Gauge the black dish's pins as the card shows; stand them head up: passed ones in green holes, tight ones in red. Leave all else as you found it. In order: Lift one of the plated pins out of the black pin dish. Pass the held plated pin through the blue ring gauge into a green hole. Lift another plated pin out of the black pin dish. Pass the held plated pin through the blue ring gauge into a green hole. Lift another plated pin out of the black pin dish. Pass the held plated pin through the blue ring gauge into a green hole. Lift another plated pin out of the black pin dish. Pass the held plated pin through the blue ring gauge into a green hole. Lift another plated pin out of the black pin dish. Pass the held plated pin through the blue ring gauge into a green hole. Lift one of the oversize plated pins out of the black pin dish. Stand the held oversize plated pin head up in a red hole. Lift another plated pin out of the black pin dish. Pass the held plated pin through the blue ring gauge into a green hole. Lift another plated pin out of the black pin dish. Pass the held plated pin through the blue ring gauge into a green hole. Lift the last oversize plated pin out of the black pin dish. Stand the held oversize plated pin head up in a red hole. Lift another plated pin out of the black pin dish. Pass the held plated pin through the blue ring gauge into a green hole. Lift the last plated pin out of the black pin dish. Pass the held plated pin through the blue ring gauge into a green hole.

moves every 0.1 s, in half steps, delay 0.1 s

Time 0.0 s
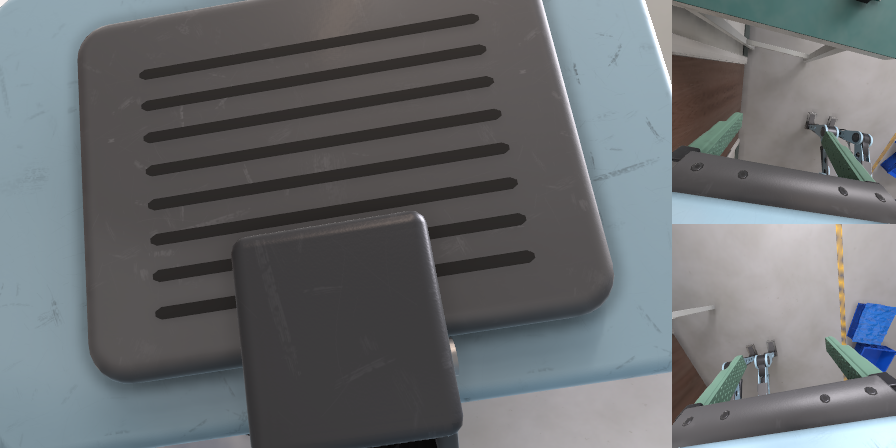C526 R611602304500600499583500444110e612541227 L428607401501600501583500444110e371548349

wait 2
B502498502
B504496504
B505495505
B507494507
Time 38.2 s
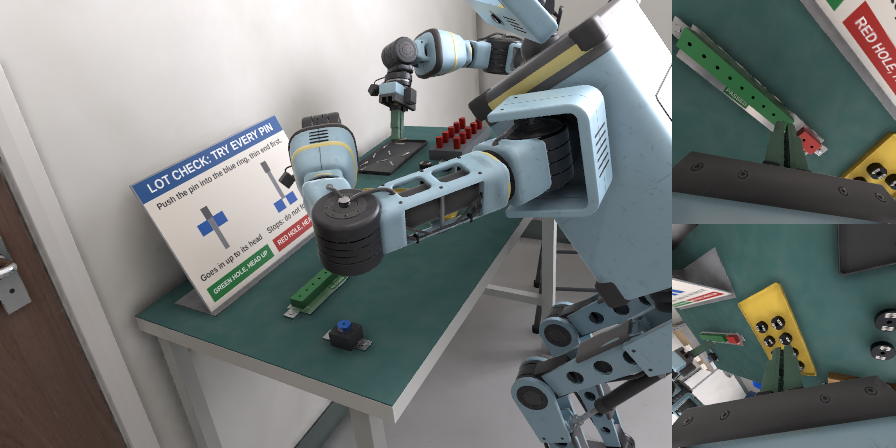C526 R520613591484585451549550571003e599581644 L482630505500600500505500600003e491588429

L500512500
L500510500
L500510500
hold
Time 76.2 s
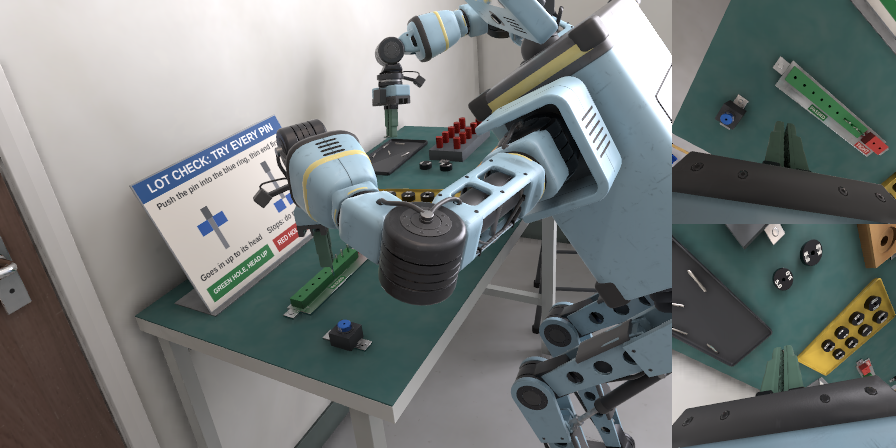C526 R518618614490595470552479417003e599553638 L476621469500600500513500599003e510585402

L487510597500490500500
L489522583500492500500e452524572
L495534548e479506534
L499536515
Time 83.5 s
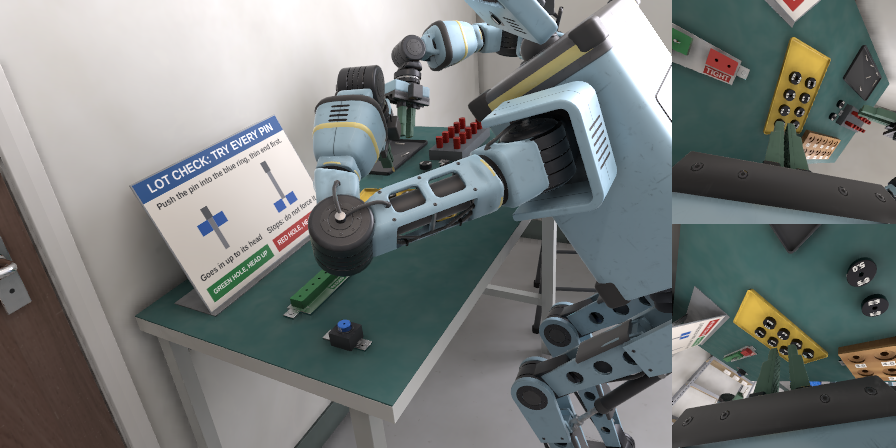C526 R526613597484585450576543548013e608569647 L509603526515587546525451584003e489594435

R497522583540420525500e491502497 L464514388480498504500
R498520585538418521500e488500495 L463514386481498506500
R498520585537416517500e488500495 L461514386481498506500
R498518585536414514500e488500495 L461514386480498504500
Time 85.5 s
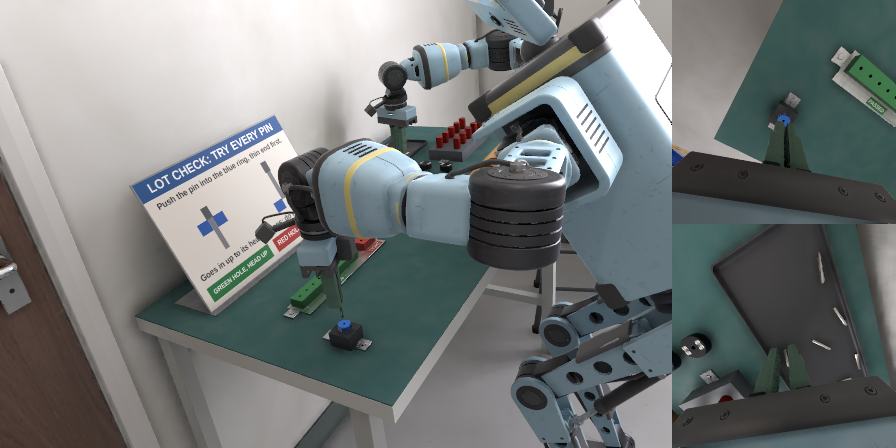C526 R525639643500600500432500573013e601577645 L480625439500600500523500597003e537569387

R509512510500502500500 L501522502
R507518508 L501524502
R503520503 L501520502
R501518502
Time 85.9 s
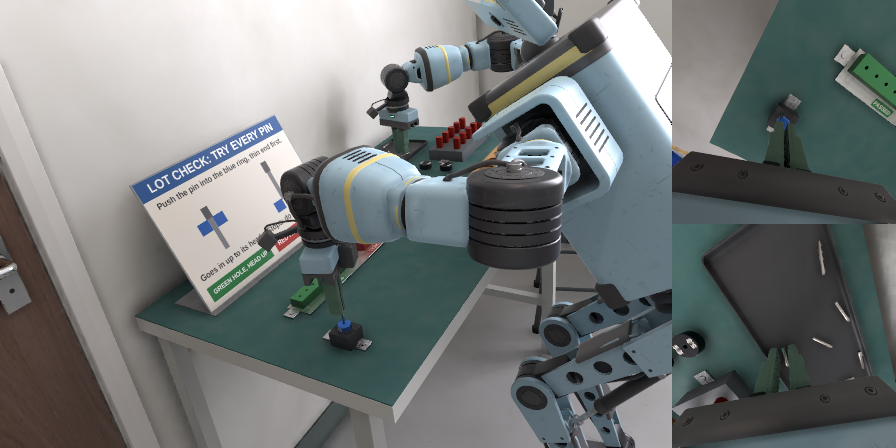C526 R526641644500600500433500574013e603579646 L480629440500600500523500597003e537569387

R500514500 L500504500
R500508500
hold
hold
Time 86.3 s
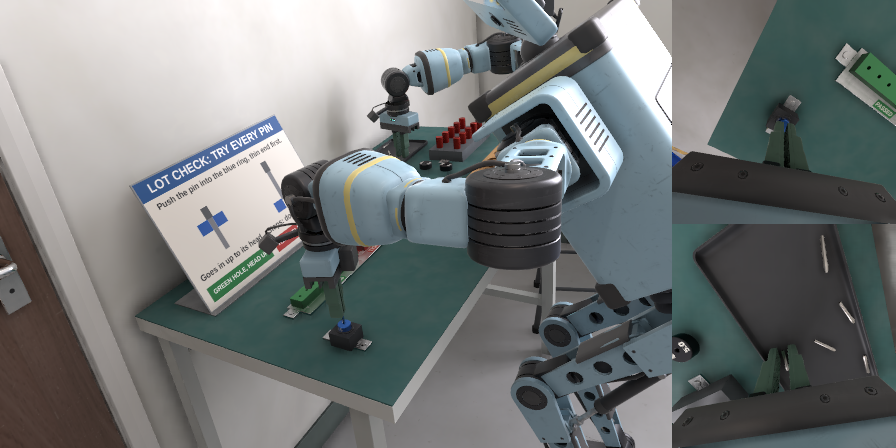C526 R526644645500600500433500574013e603580646 L480630440500600500523500597003e537569387

R500500500 L500514500e497508499
R500500500499500498487 L499526498
R500498500 L497524499
L500518500
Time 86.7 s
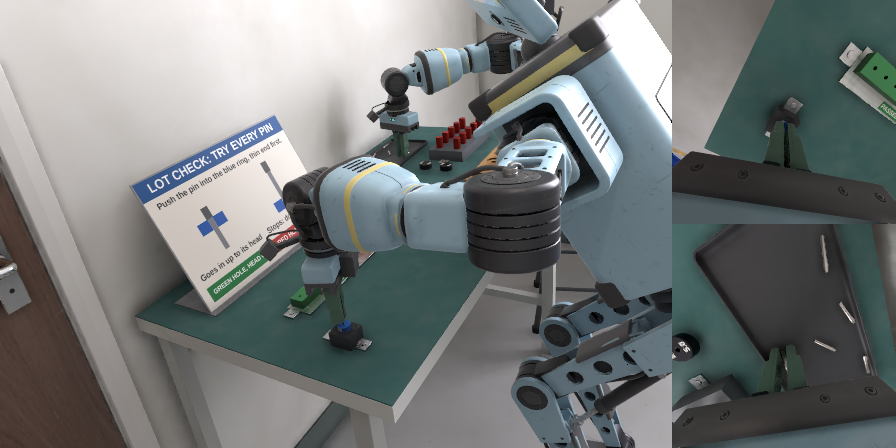C526 R526644645501600500433500574004e602580646 L480633439500600500523500597003e536570387

hold
R500500500
hold
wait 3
R499470498500502500500 L500490500
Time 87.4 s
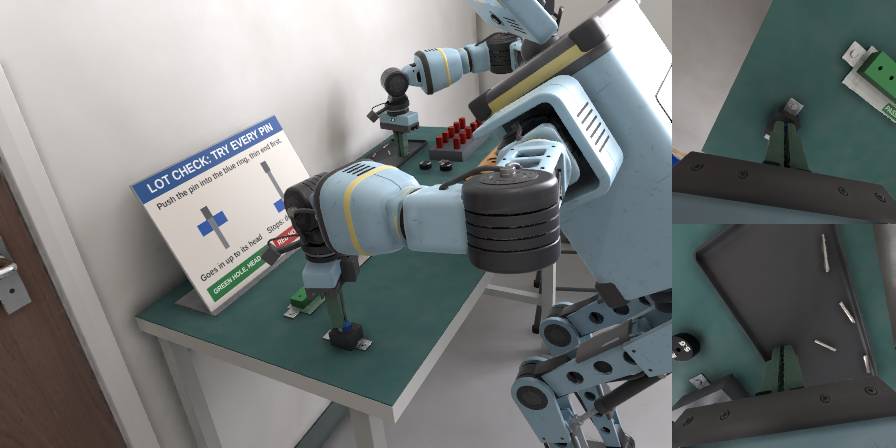C526 R526644645501600500433500574004e602580646 L480634440500600500523500597003e536570387

R501438496498506501500 L500476500
R500410481492520502500e508460499 L499464498
R502406461486538502500e510458499 L499460498e502500499
R501428437480562502500e511470501 L500456500e500502500
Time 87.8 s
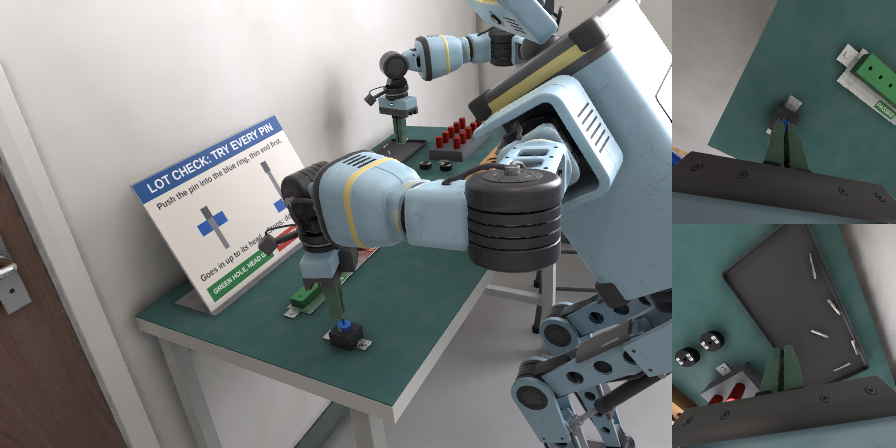C526 R526629642499600496441502581004e603575646 L479629439500600500523500597003e536570387

R501460420472582498500e511490503 L498456507
R503476413467588496500e512496505 L491472539498496501500
R501478413464588493500e514500506 L484488574498492501500
R501478411462588487500e512500505 L480498601500490500500
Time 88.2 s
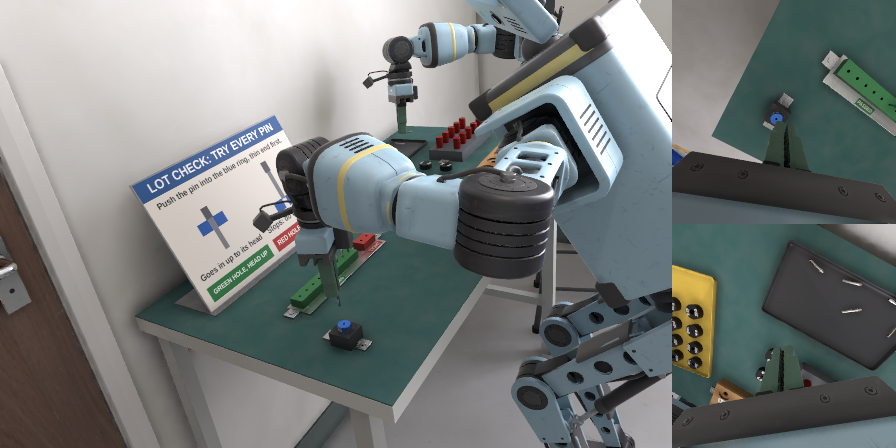C526 R527620625493597479496521598004e606571646 L478622445500600500521500598003e534571388

R499478414463586483500 L478498612500488500500
R501480426467572481500 L476498619500488500500
R501484445472554484500e504496501 L476500619500488500500
R500492468482532491500 L477506617500488500500
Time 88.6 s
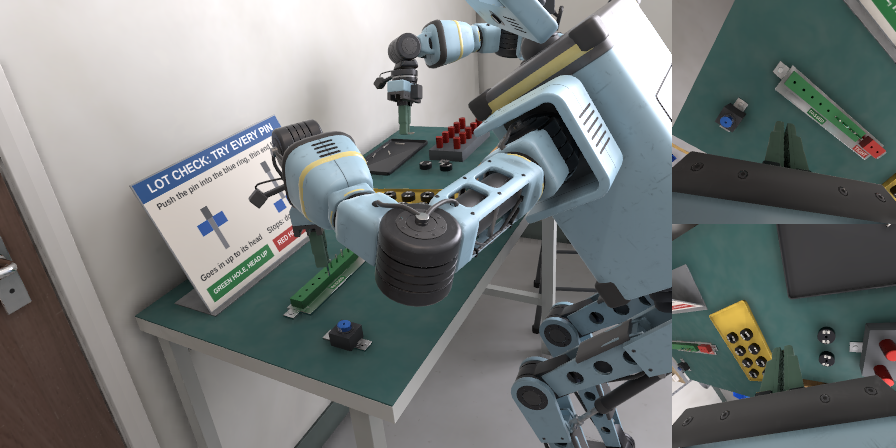C526 R527615608487591460551540576004e608571647 L474621469500600500512500599003e512585401

L479514604501490502500e432534589
L487530565501494502500e467510548
L495540525e494500508
L501532502e504504494
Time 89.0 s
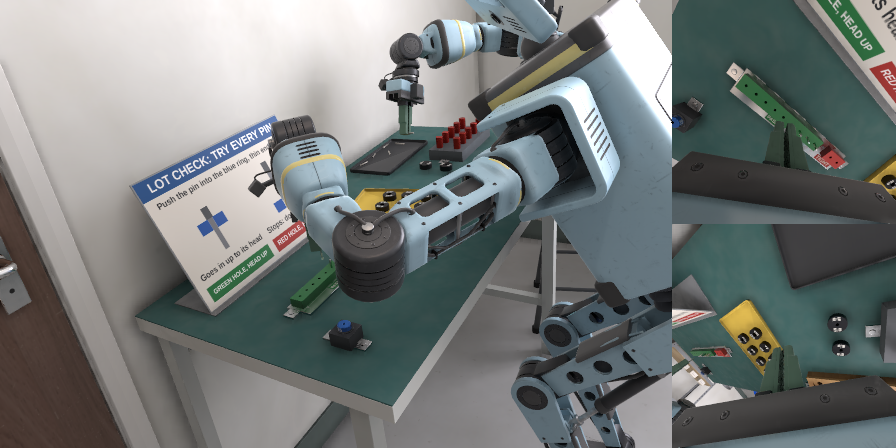C526 R527615606486589457559543569004e609570647 L470625487500600500506500600003e497593418

Le503504497
R500498500
hold
L500502500
L499512498
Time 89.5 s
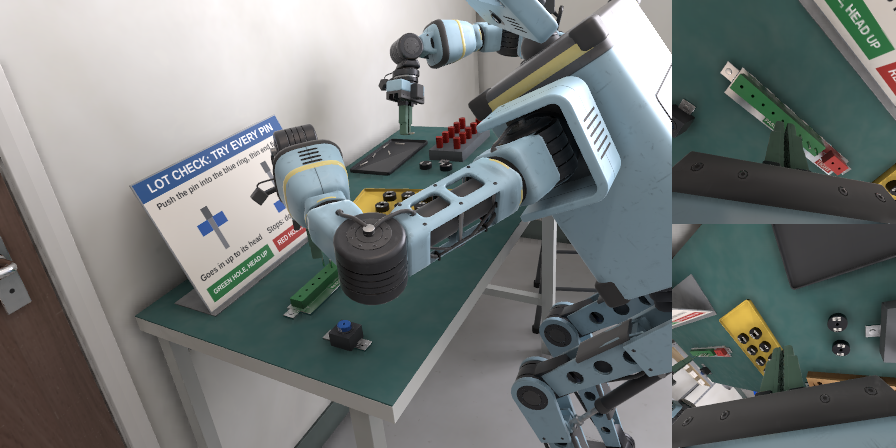C526 R527615605486589457559543569004e609570647 L470628487500600500506500600003e497594418

L500522500
L500522500
L500518500
hold
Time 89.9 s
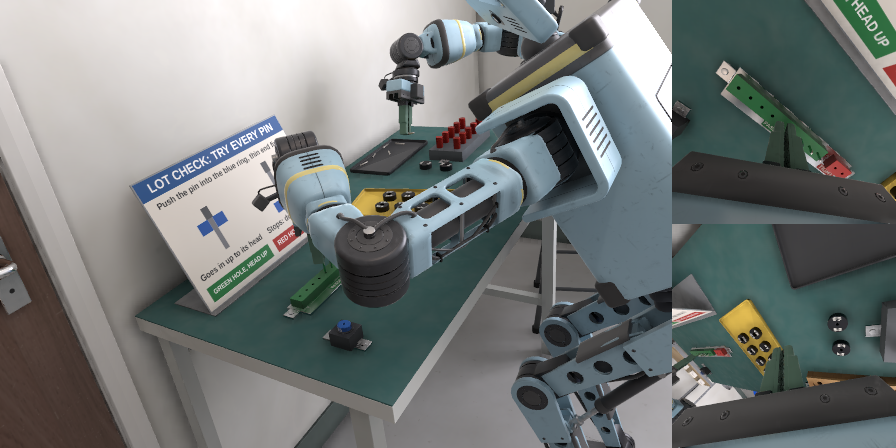C526 R527614605486589457559543569004e609570647 L470632487500600500506500600003e498595417

hold
hold
L500510500
L500518500500500500510
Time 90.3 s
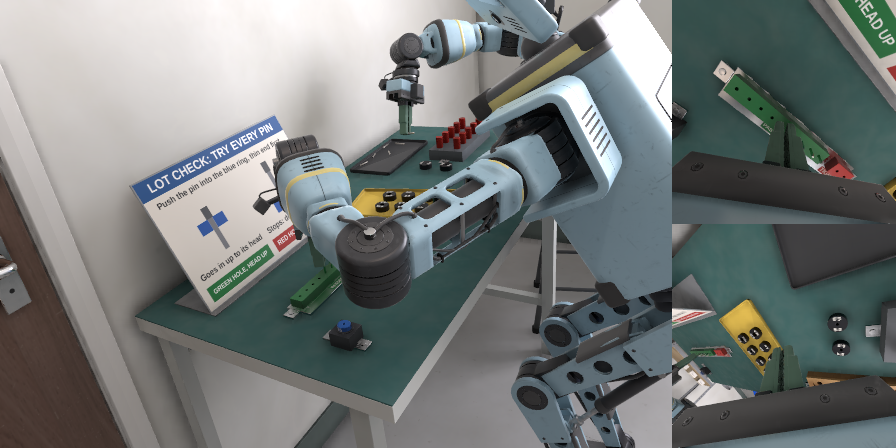C526 R527614605486589457559543569004e609570647 L470633487500600500506500600003e498595417

L500514500500500500509
hold
hold
R501498496499504496500 L500496500
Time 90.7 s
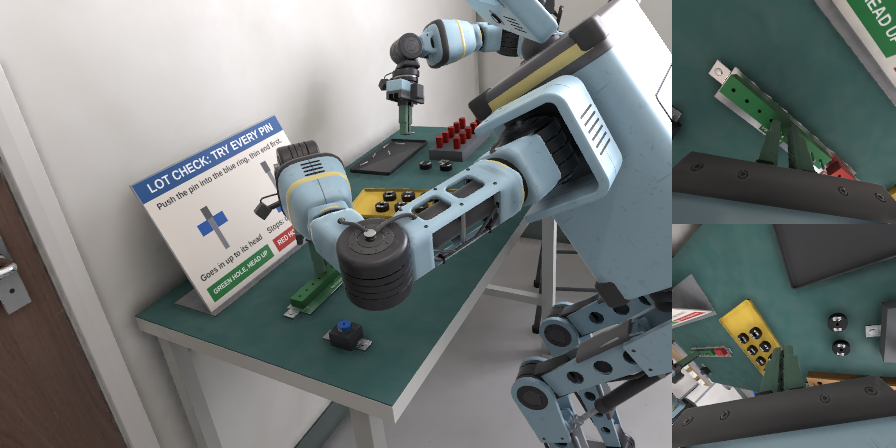C526 R527614605486589457559543569004e609570647 L470636487500600500506500600012e498596417

R500492475488522489500 L500478500
R501486451475544483500 L501456502
R502480430466562473500 L507434508502500499500
R501476420459570465500e506490500 L516422522506502498500
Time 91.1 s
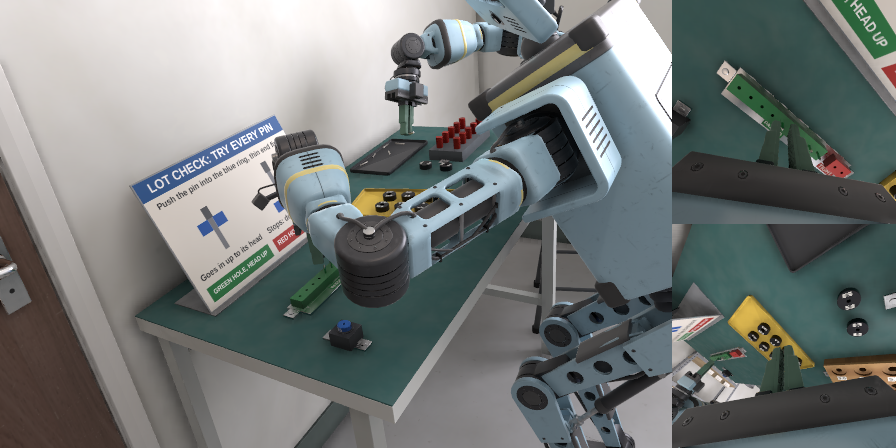C526 R527612598484585450576543548004e609570647 L470629487500600500506500600012e498595417

R501474413455572458500 L536432552515506495500
R501476413454568454500 L554450577521508493500e479484532
R498482410454564454500 L564460588525510492500e479480534
R496492411459556457500 L568462592527510493500e479490540
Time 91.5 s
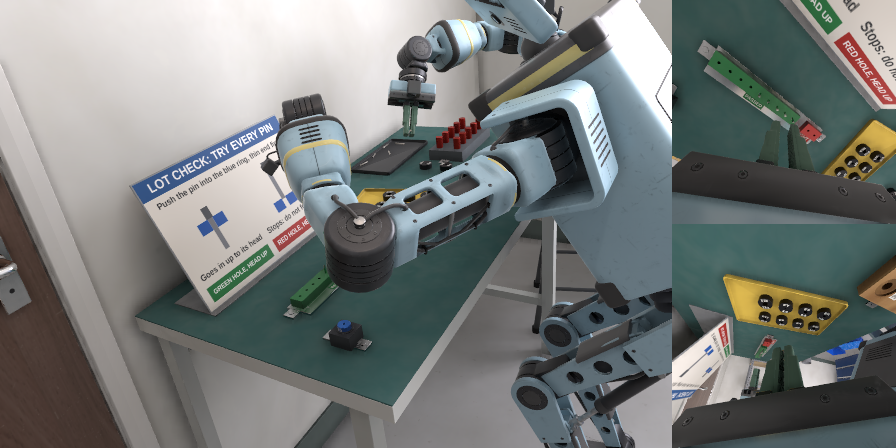C526 R527607579479572434597520490004e609568647 L479615500504599512510488599012e494592423

R494510428474532471500 L566464592527510493500e479500545
R490524451488512489500 L566464592527510493500
R493520477 L566464592527510493500
L566464592528510495500
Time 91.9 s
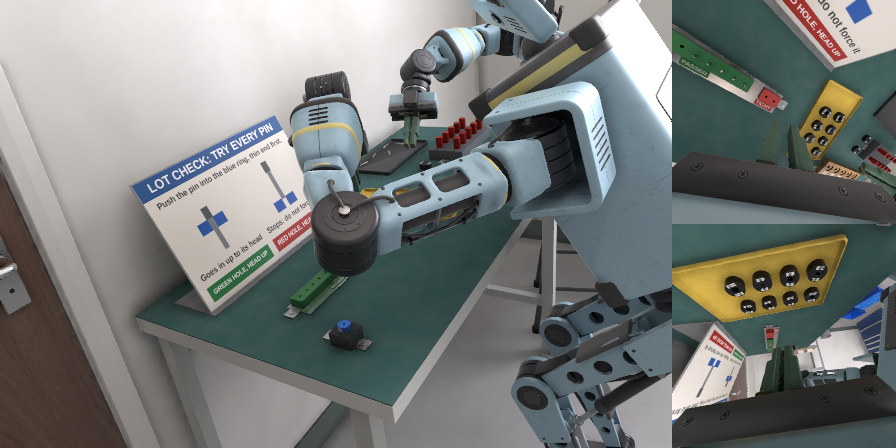C526 R525610566476564427595500469004e605568645 L494607520510595531517468593012e489591433

R500500500 L566462592528510495500
L566462592528508495500
L566462592528508495500
L565466590528508497500e489504571
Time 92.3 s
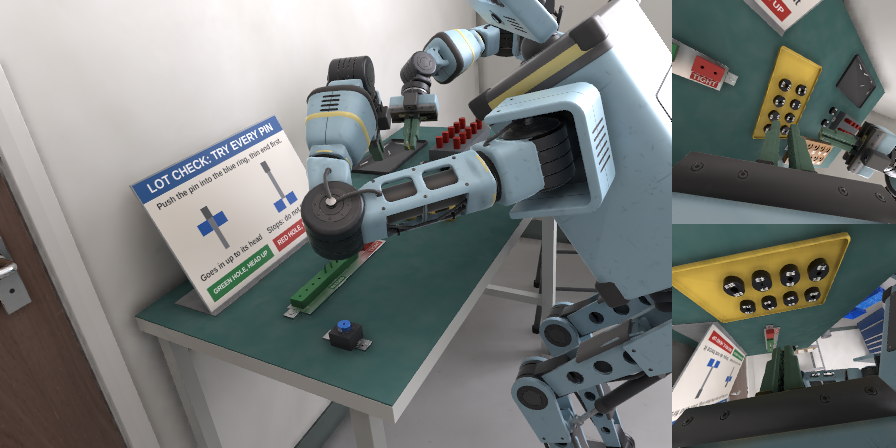C526 R525610565476564427595500469004e604568645 L508599540516586548521449583012e485592447

L558488588525508498500e494508565
L548512583518506498500e498516559
L531526564e500522546
L516530537504500499500
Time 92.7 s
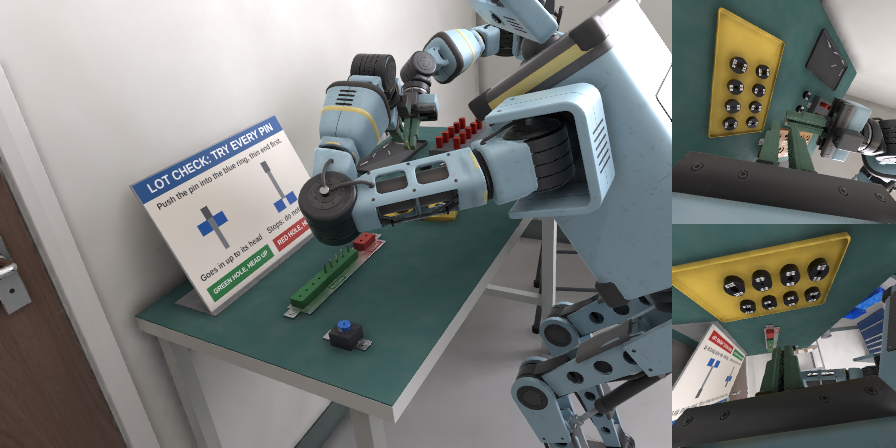C526 R525610565476564427595500469004e604568645 L520598558520577560524437573012e484594462

L505520515
L501508504
hold
hold
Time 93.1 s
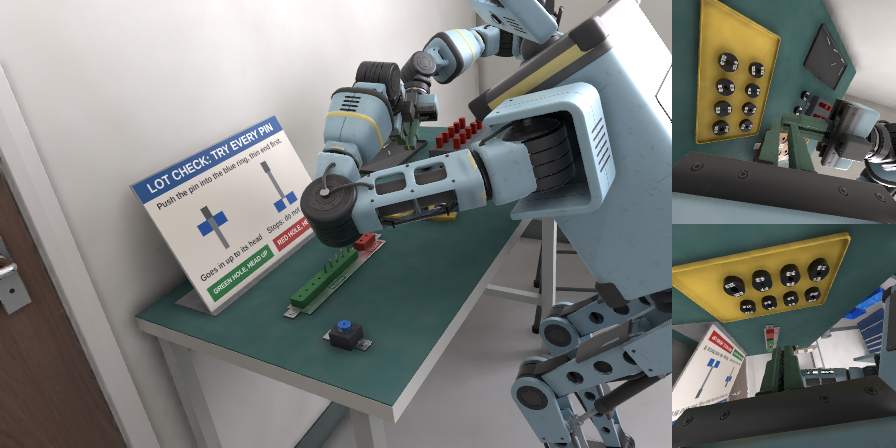C526 R525610565476564427595500469004e604568645 L522601561520577561524436573012e484597466

L502512506
L506520511
L506516511
L502508506
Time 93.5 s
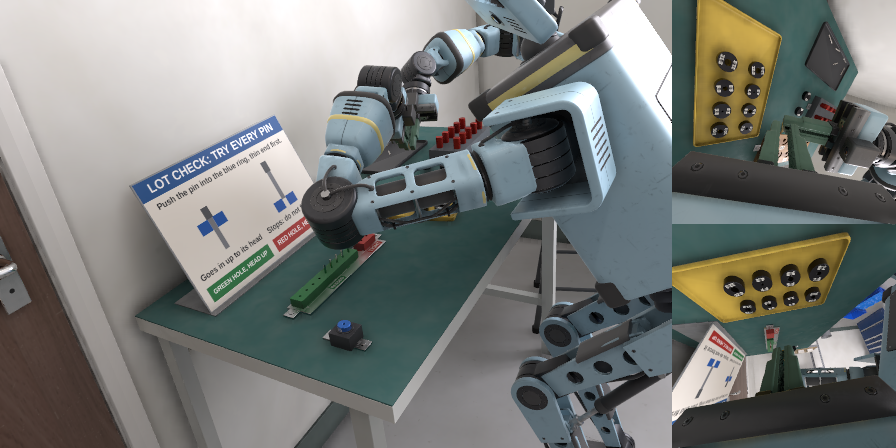C526 R525610565476564427595500469004e604568645 L522604563520577561524436573012e484598467

hold
hold
L500500500500500500488
hold
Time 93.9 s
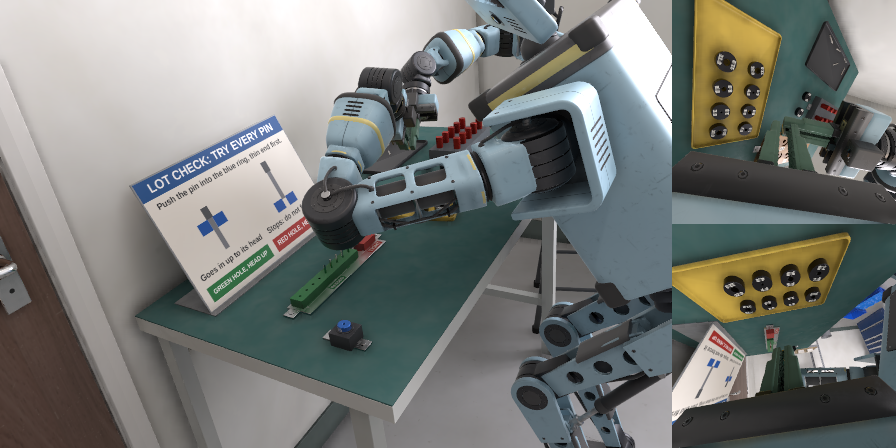C526 R525610565476564427595500469004e604568645 L522605563520577561524436573012e484599467

hold
L500500500
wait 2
R500500500500500500510
R500500500500500500509
hold
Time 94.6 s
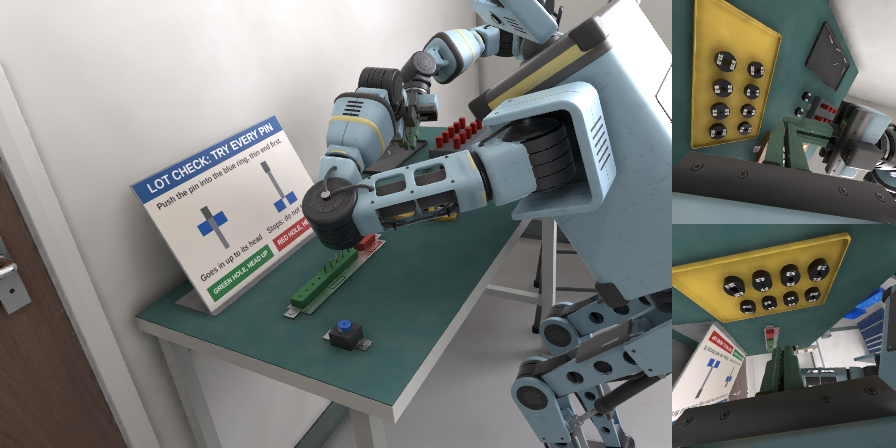C526 R525610565476564427595500469008e604568645 L522604563520577561524436573004e484599467

hold
R503492516504496505500 L496490487498500501500
R505480542511486513500 L488472464
R504482564521470527500 L478470433494498502500
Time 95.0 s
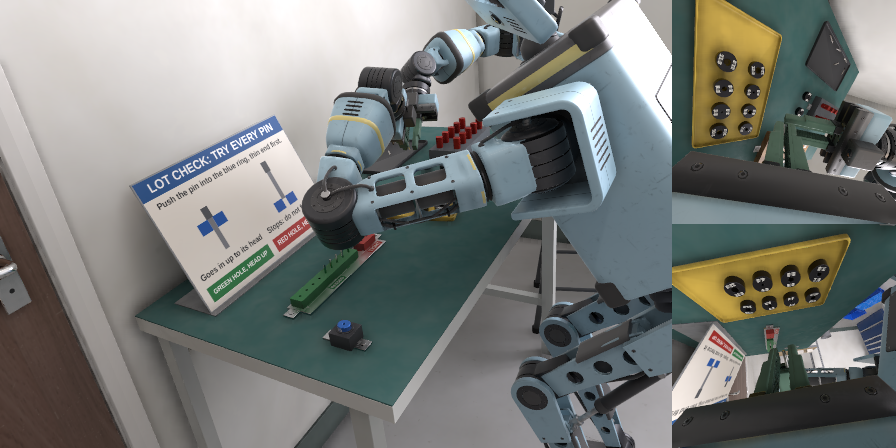C526 R525609566476564427595502470013e605568645 L522604562520577560524436573004e484598467

R498502570533450542500e510506505 L470488407487498504500
R492514574540436552500e501508502 L463506392482500504500
R490518573543428553500e496514501 L461514386480500504500
R492520572542426552500e494512500 L461516386480498504500
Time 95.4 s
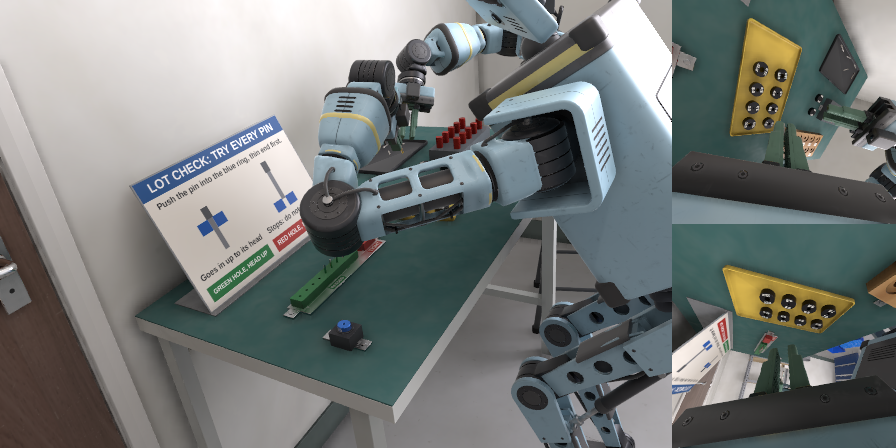C526 R525608581479573435594533506013e608569646 L516601544517582555525443578004e485594451

R492518572541424548500e491510499 L461514386480498504500
R491516575539422544500e491510499 L461514386480498504500
R491518575538418540500e489508497 L461516386480498504500
R491516575538416538500e486502496 L461514386480498504500
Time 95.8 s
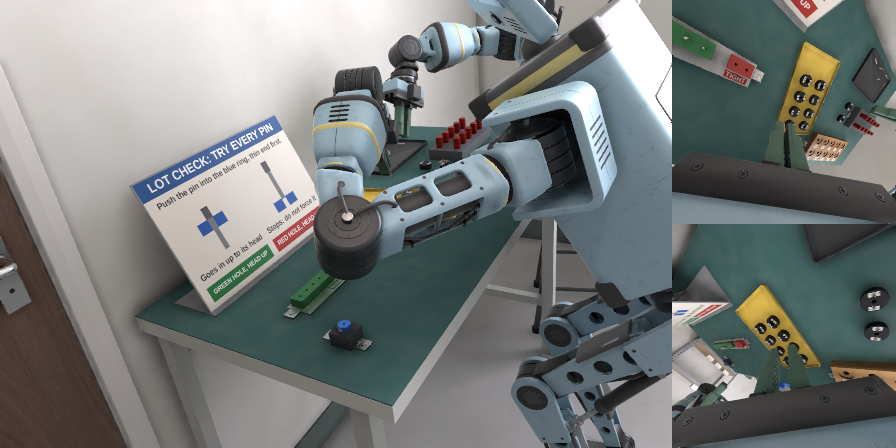C526 R523612597483584448558551563013e606572646 L508604520514589543525455586004e491592429

R490516573536414534500 L463514386480498504500
R492516572535414531500 L462514388480498504500
R491518575534412527500 L461514386480498504500
R491516575533410523500e485500492 L462512388481498506500
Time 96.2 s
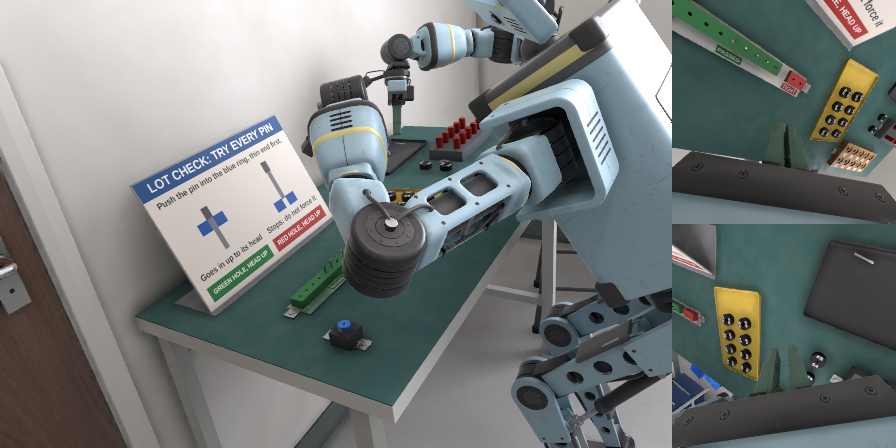C526 R522616613488592463494537593013e603574645 L499607496510595531525468591004e503587409

R492516574531408519500e482496491 L461512386481498506500
R492514574530406515500e480498490 L462514388480498504500
R491516575529406512500e482500489 L462514388481498506500
R491514575528406508500e479498488 L461512386481498506500
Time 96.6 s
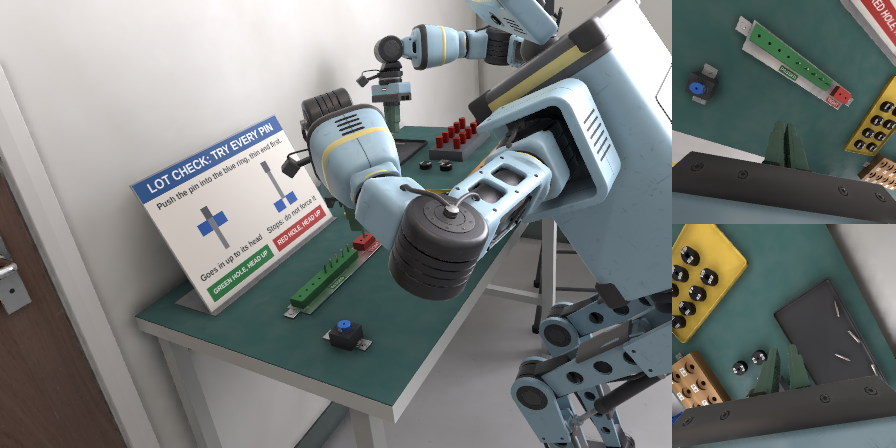C526 R520620629494597479432512572013e599574644 L491610471506598517525482595004e519580395

R491514575527404504500e479498488 L461512386483496506500e562470470
R492532566523412501500e480506490 L465524398483496506500
R493564555518430498500 L470544415485498505500
R495576537512454498500 L479556442490500503500
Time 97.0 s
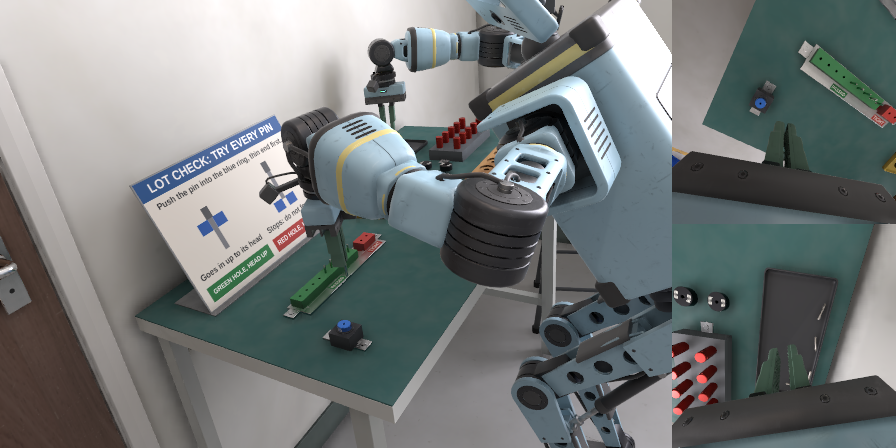C526 R518624645499600495401500513013e595574641 L482613447501600505523495597004e532573388

R497570518506478500500 L489554474496500501500
R499548504 L498538494
R500522500 L501516502
hold
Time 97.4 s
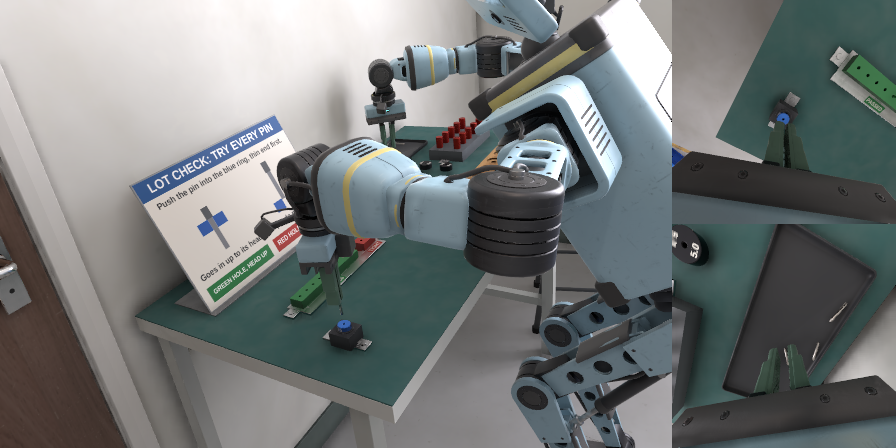C526 R517638650500600500400500492013e594581641 L480624439500600500523500597004e536571387

hold
hold
R499506511498504501500 L500510500
R498512520498506501500 L499520498
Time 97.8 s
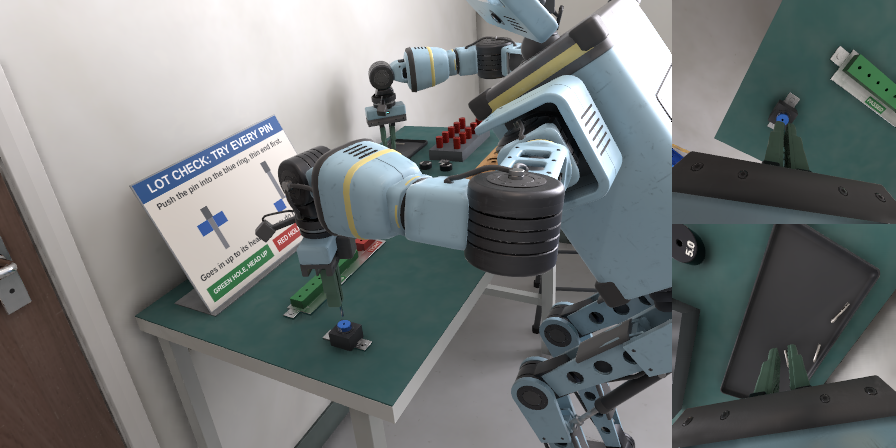C526 R517639650500600500400500492013e594581641 L480624440500600500523500597004e536571387

R496518514 L497518499
R497520505500502500500 L498514501
R500518500 L500512500
R502514499 L502510499
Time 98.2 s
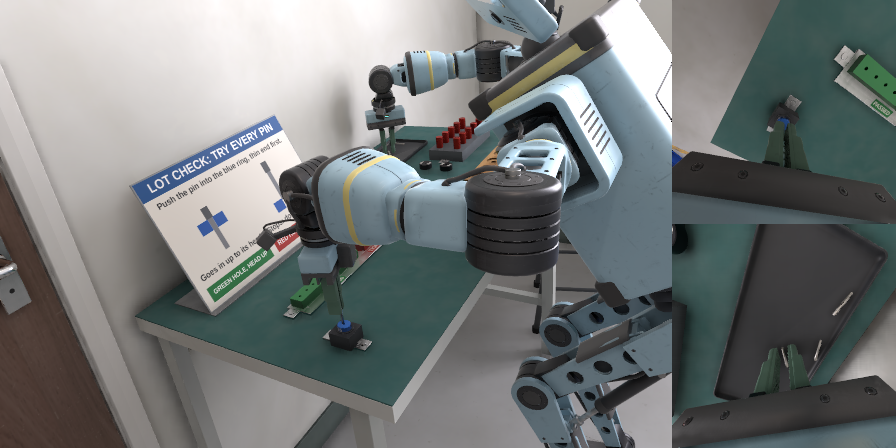C526 R517643652500600499400500495013e593583641 L479628439500600500523500597004e536570387

hold
R498502501 L500510500
hold
hold
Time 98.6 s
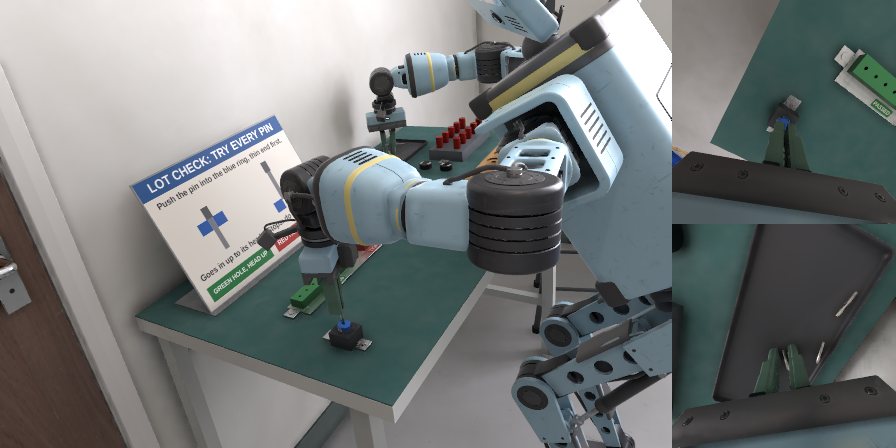C526 R517644652500600499400500495013e593584641 L479628439500600500523500597004e536570387

R498500501 L500502500
R498500501500500500487 L500494500
L500492500
R500498500 L501496497
L501502497
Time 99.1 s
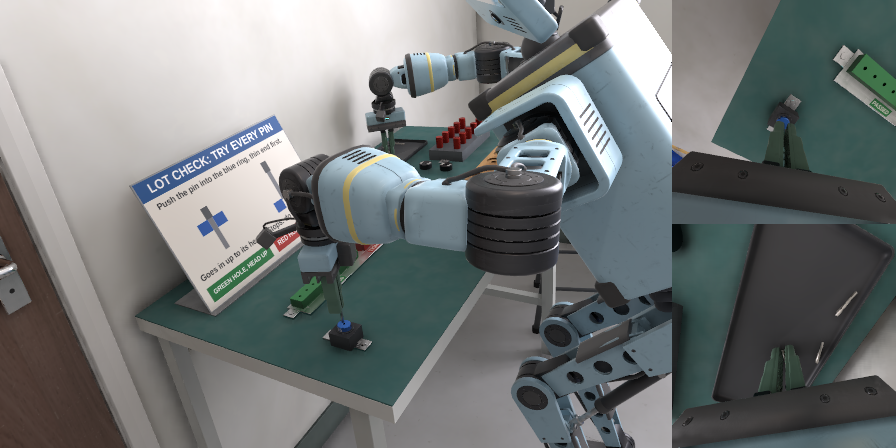C526 R517644652500600499400500495004e593584641 L479627439500600500523500597004e536570387

L500508500
L498510501
L500508500
L500506500
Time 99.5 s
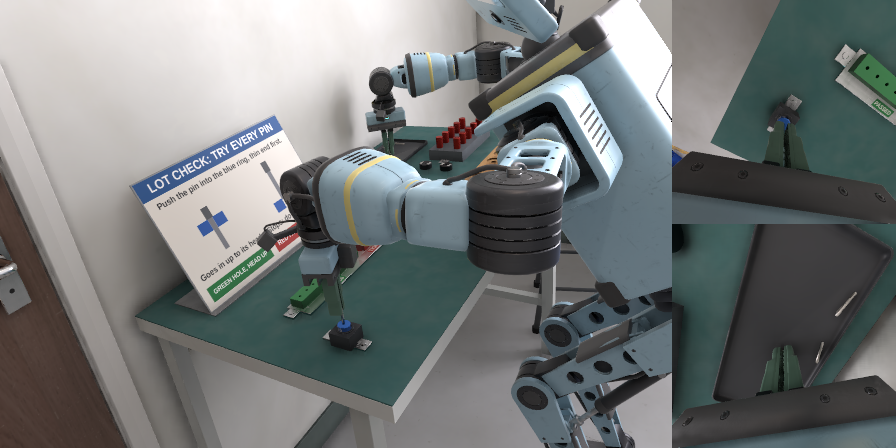C526 R517644652500600499400500495003e593584641 L479628439500600500523500597004e536570387

hold
hold
hold
R499472498 L500478500
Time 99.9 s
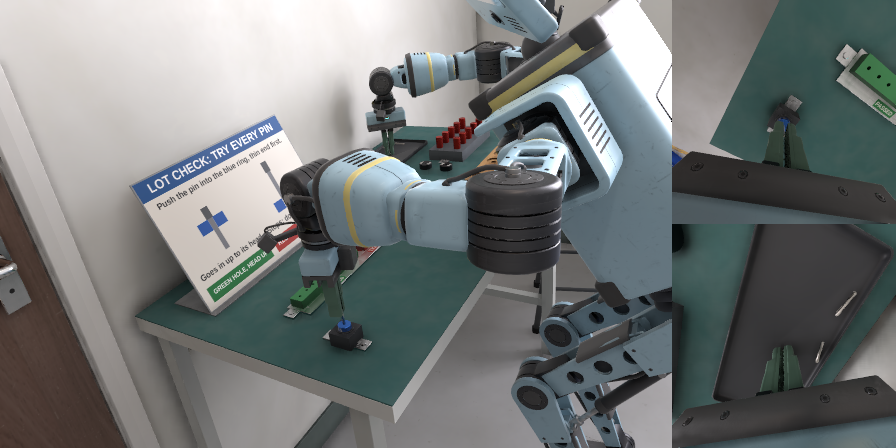C526 R517643652500600499400500495003e593584641 L479629439500600500523500597004e536570387

R501442496500504500500e504466501 L502460506
R503412484496520501500e507456502 L507466534500498500500
R507406468490540501500e511458503 L510486568500496500500
R506430448484566501500e514472506 L512496595498494501500
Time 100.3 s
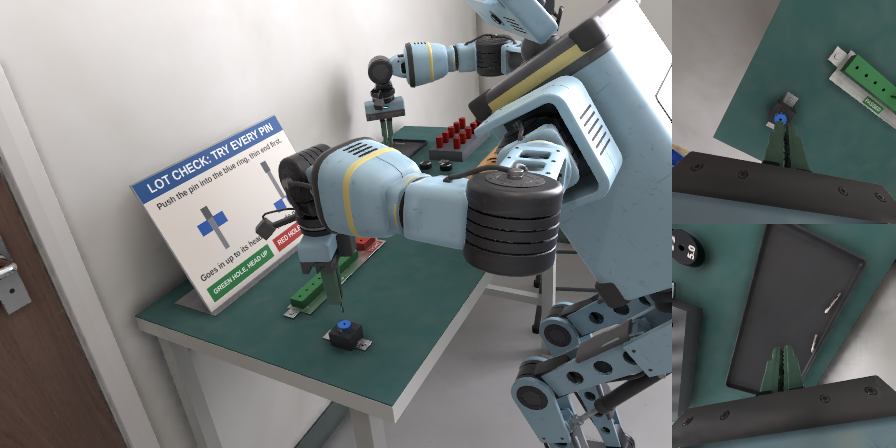C526 R517633651499600499400500501003e594579641 L480623442500600500522500597004e535571388

R508464432477584499500e522486510 L516498606498494501500
R509480424473592496500 L515498611500494500500
R509482424472594492500 L515498613502492499500
R510486421470596486500 L515498613500492500500
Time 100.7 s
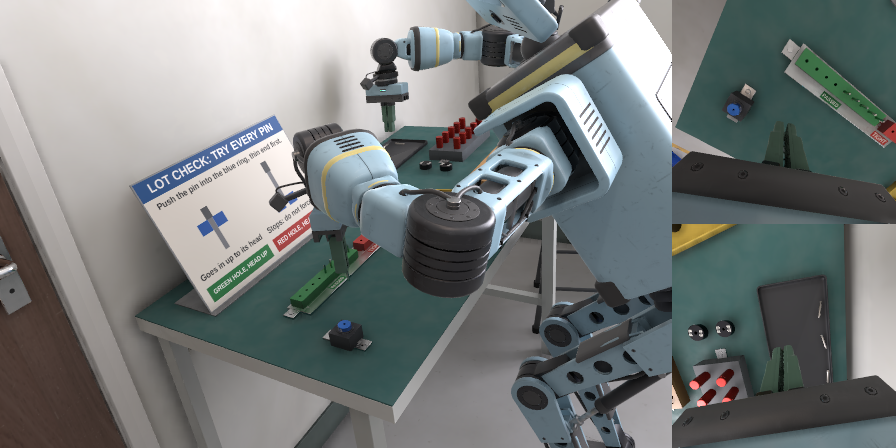C526 R519621637495599485417504555003e598574643 L483622464500600500518500598004e517580396

R509480424468596485500e520496510 L515496611501492502500
R511480423467594481500e522494510 L515496613501494502500e421536599
R511480423465592478500e520494508 L517498612500494500500e430508602
R511482423465590471500e516496505 L516496615500492500500e438486602
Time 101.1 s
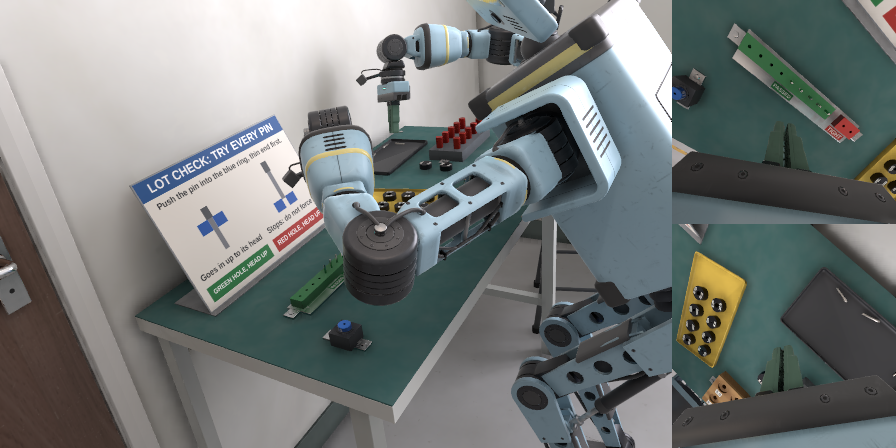C526 R521617621490594469473528592003e603574645 L487622488500600500512500599004e498592416

R508482428465584469500e514496506 L515498613502492499500e451472596
R507484437468572473500e512496505 L516506606502494499500e461478595
R505486452476556476500 L514518590500494500500e473486585
R504492473487532485500 L507534554e487492544
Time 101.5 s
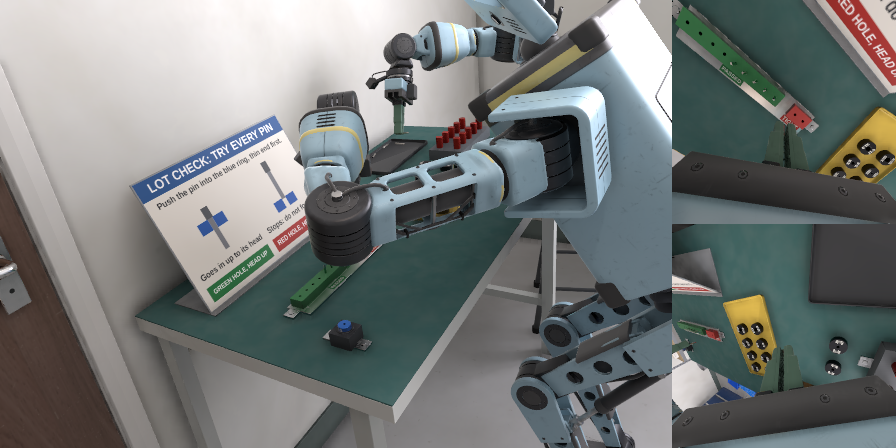C526 R523613605485587454536548580003e606573646 L490622513500600500507500600004e487588438

R501498491 L502540518e498500507
L500528500
hold
hold
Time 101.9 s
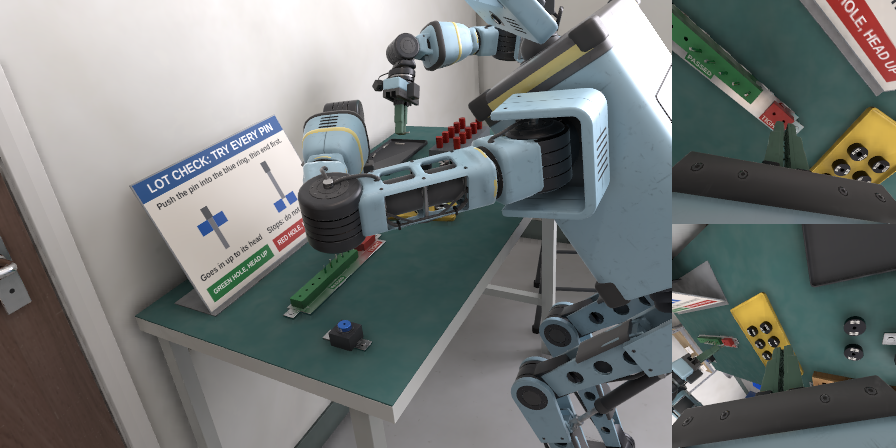C526 R523613602484586451550550571003e606572646 L492629520500600499505501600004e485587444

hold
L502510499
L502522499
L500524500
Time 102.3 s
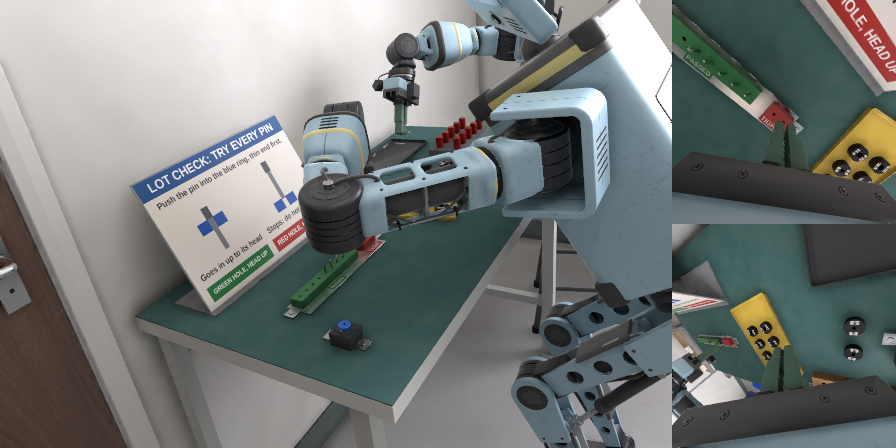C526 R523613602484586451550550571003e606572646 L492629520500600500506500600004e485588444

L500518500
L500510500
hold
hold
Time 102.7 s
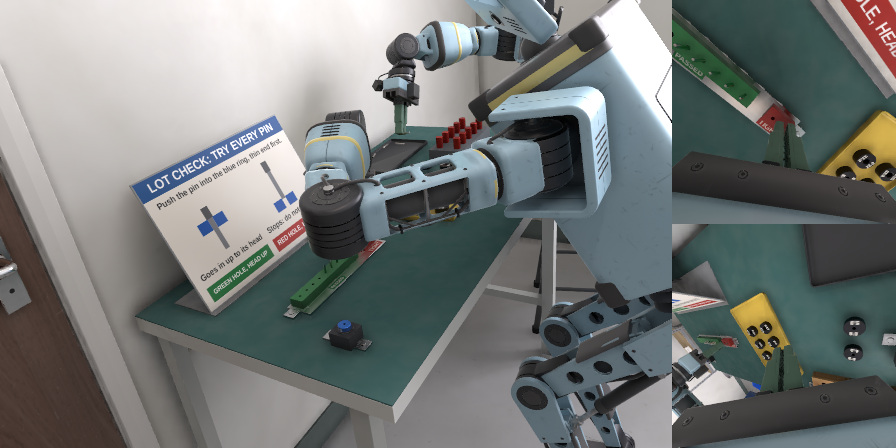C526 R523613602484586451550550571003e606572646 L492633520500600500506500600004e486590444

hold
L500508500
L500516500500500500510
L500514500500500500508
hold
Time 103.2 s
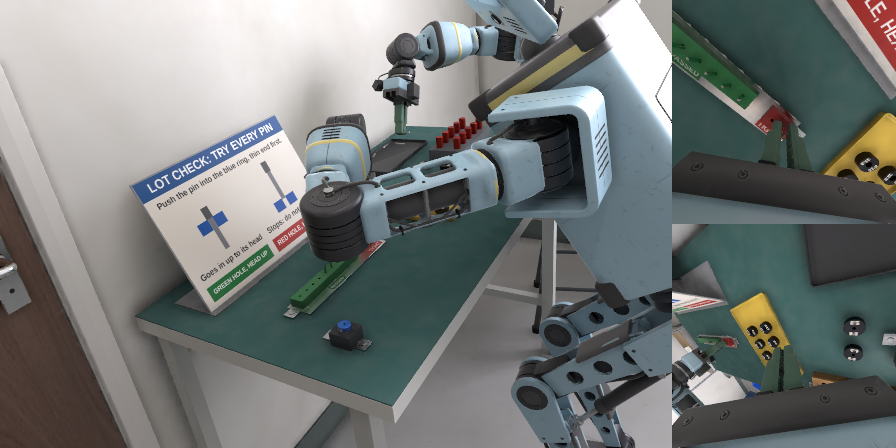C526 R523613602484586451550550571003e606572646 L492636520500600500506500600014e486590443

hold
R501498496497504499500 L500496500
R503494476487524487500 L500478500
R507488456477546476500 L501456502502500499500
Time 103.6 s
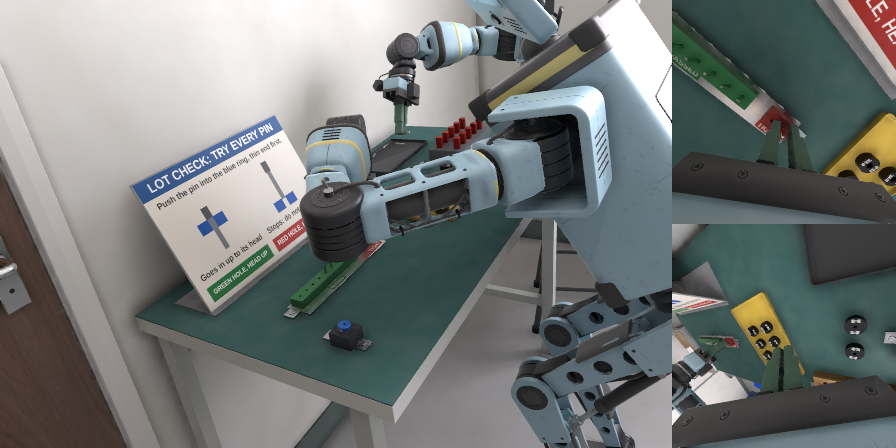C526 R523612601484585450553550568003e606572646 L492635520500600500506500600012e486591443

R509484438467562464500 L507432508506502498500
R510480427461572456500 L517416520510504497500
R511478423458576448500e508484499 L536416545523510495500e496468514
R509478424457574447500e508480499 L554426569539516490500
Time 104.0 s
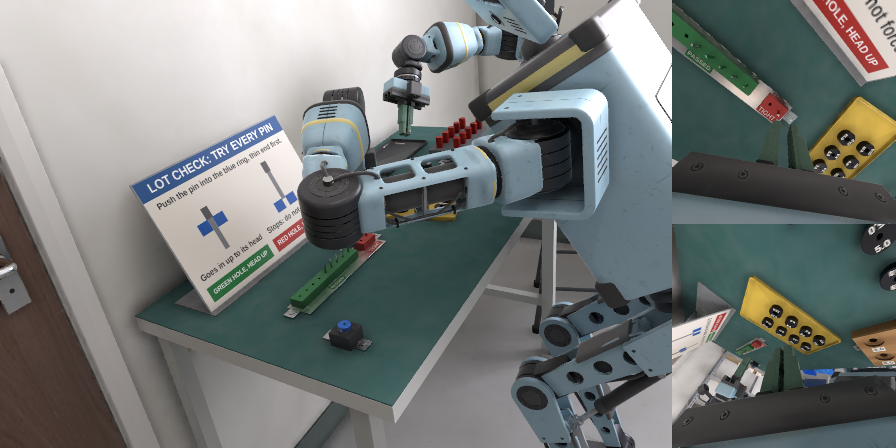C526 R525609587480576438589540521003e608572647 L494620523502600506508494600012e485586445

R507486418457566447500e499482496 L564432580544518488500
R503498417461558450500e490492495 L565434584547516489500
R497514432474536466500e478496490 L566434586549516490500
R492524454e474502490 L565438584548516493500
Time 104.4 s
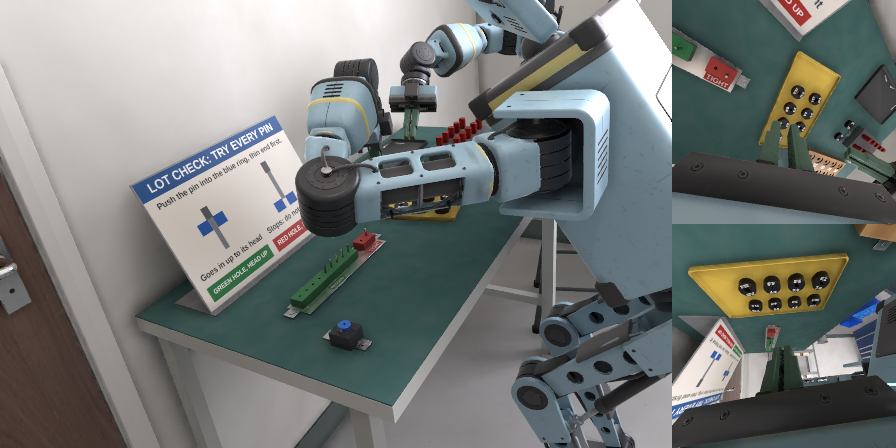C526 R526607570476565428596503471003e607568646 L508605540512592537518461590012e484583449

R493516477499502498500e486504496 L561458585542514495500
R498508492 L554486583534512495500
L536514564520506498500
L517528539
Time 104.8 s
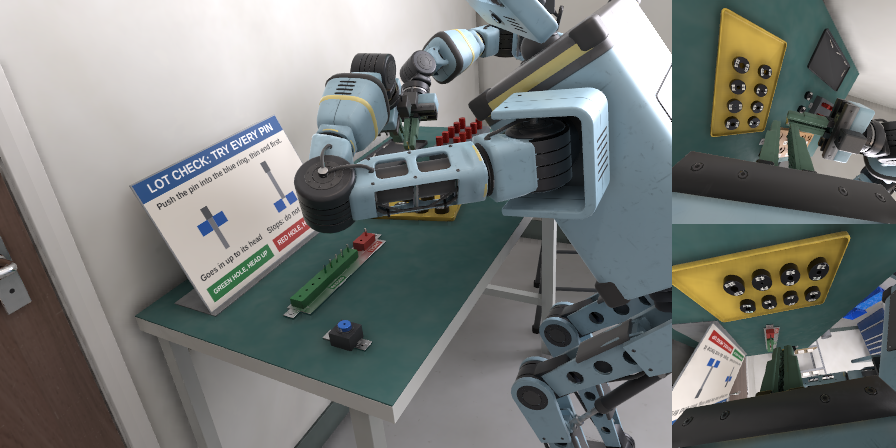C526 R525610565476564427595500469003e604569645 L520598558520578560524437574012e483585458

L506522517502500499500
hold
L500502500
hold
